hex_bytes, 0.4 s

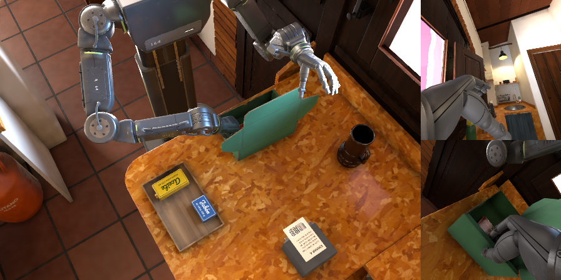R 5 1235 667, 6 99 -10, 84 0 54, 6, tips 13 27 104, 18 46 105, 3 45 105, -11 45 102, -23 43 91. L 235 911 612, 0 44 -90, -57 73 36, 81, tips 13 10 103, 18 -89 104, 3 -90 105, -11 -90 102, -24 -88 86. Base. Camera 1307, -4 89 46, 100 5 0

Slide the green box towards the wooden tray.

80A5A68047FA7FC81DFFF8008008008008008008008008008008008007FB80D7F9804801801800800800000800800800800800800800800800800800800800800800800800800
